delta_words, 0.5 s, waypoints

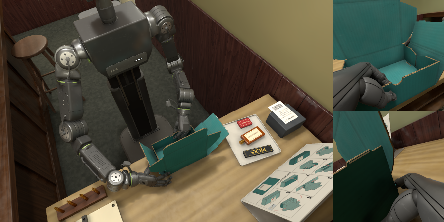R -123 922 354, 53 43 74, 79 8 -61, 81, tips 17 -7 104, 17 84 106, 3 101 103, -13 108 93, -29 98 78. L -52 920 511, -49 84 -24, -38 4 92, 0, tips 13 -34 104, 18 -43 105, 3 -43 105, -10 -42 102, -24 -40 92. Base. Camera 1818, -8 81 58, 99 10 0

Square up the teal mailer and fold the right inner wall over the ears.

R right 2 up 16 away 4 tipaway 20 cw 4 tipleft 9 close 8t504501500i500497501m500500500r500500500l500501499 L right 2 near 4 tipaway 4 ccw 1 tipleft 2 open 1t504459471i498524485m502514492r500504498l502502499 B500500500
